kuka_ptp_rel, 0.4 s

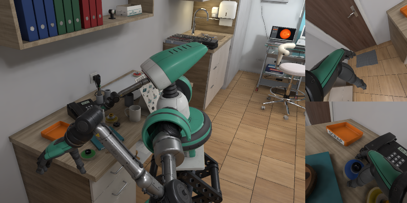R joints 92 73 -105 99 -103 24 -141, 560 -295 17, 1 36 -93, 100 0 1, 82, tips 15 -2 125, 24 95 126, 6 96 125, -10 43 56, -22 42 51. L joints -48 75 105 113 95 -98 8, 354 480 373, 0 0 -100, -100 0 0, 96, tips 15 12 123, 21 -106 124, 4 -106 125, -13 -107 122, -28 -104 102. Torso joints 189. Base. Camera 12 1020 914, 12 -88 -46, -99 -15 3

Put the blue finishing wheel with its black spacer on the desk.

R: PTP_REL {A1 0.00, A2 -0.01, A3 0.00, A4 -0.03, A5 0.05, A6 0.00, A7 -0.05}
R: GRIP(96.0)
R: SET_thumb({thumb_x 0.0, thumb_y -22.7, thumb_z -2.4})
R: SET_index({index_x 0.7, index_y 16.2, index_z -1.9})
R: SET_middle({middle_x 0.4, middle_y 20.3, middle_z 0.7})
R: SET_ring({ring_x -0.1, ring_y -0.6, ring_z 2.0})
